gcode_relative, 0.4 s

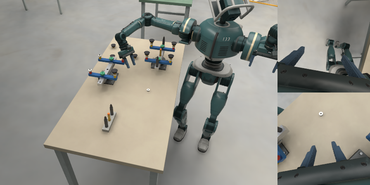R 359 -494 124, 14 47 -87, 96 -28 0, 46. L 289 300 344, 0 0 -100, 0 -100 0, 110. Base. Camera 1501 198 1065, -65 -36 -67, -49 87 1

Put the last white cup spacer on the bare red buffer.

T1 G91 G1 X27.7 Y77.2 Z-33.1
